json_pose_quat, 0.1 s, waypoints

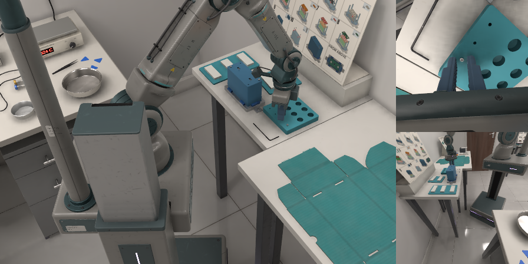R 298 -406 843, 0 -1 -100, 95 -31 0, 15. Base. Camera -835 -232 1899, 71 6 -70, 2 -100 -6
{"arm": {"position": [0.298, -0.406, 0.843], "rotation": [0.002, 0.810, 0.586, -0.001], "gripper": 0.015}, "base": [0.000, 0.000, 0.000]}

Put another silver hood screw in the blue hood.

{"arm": {"position": [0.298, -0.406, 0.835], "rotation": [0.006, 0.815, 0.580, -0.002]}}
